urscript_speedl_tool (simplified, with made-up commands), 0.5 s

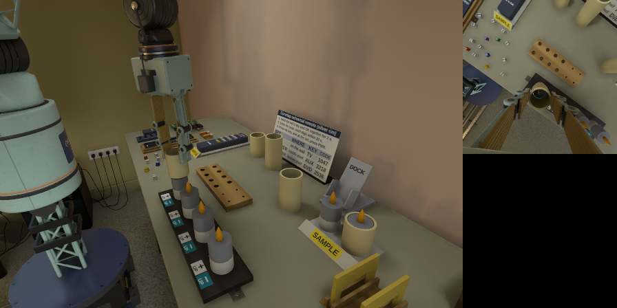R -166 276 630, 0 100 0, 81 0 -58, 56. Base. Camera 430, -2 42 91, 100 6 0

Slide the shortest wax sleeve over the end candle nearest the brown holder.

speedl(in_tool([0.000, 0.000, 0.030, 0.00, 0.00, 0.00]), a=5)
rq_move(176)
set_base([0.000, 0.000, 0.000])
